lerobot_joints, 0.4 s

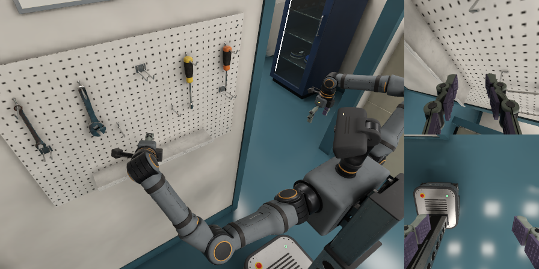R joints 2 140 115 137 -72 17, 401 -336 -17, 0 0 -100, 0 -100 0, 106. L joints 54 89 74 110 -90 -128, 458 553 212, 80 -34 -48, 37 -34 86, 40. Torso joints 626. Camera -156 715 829, 62 -38 -69, -52 -85 0
{"right_j1.pos": 1.5, "right_j2.pos": 139.7, "right_j3.pos": 115.4, "right_j4.pos": 137.2, "right_j5.pos": -72.3, "right_j6.pos": 16.9, "right_grip.pos": 100, "left_j1.pos": 53.9, "left_j2.pos": 88.8, "left_j3.pos": 74.1, "left_j4.pos": 109.7, "left_j5.pos": -90.4, "left_j6.pos": -127.9, "left_grip.pos": 37, "t1.pos": 626.2}

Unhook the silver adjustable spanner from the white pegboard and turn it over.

{"right_j1.pos": 1.5, "right_j2.pos": 139.8, "right_j3.pos": 115.4, "right_j4.pos": 137.3, "right_j5.pos": -72.4, "right_j6.pos": 16.9, "right_grip.pos": 100, "left_j1.pos": 54.7, "left_j2.pos": 85.6, "left_j3.pos": 67.8, "left_j4.pos": 113.3, "left_j5.pos": -85.4, "left_j6.pos": -116.4, "left_grip.pos": 37, "t1.pos": 625.7}
